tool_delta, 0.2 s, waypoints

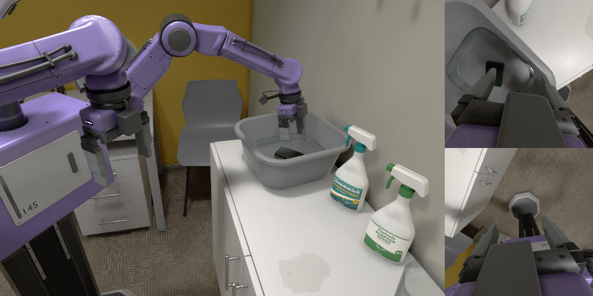R -180 335 466, 0 100 0, -53 0 -85, 94. L 231 519 866, 19 97 -12, -60 2 -80, 94. Camera 712, 0 54 84, 100 0 0

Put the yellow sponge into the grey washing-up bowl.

done
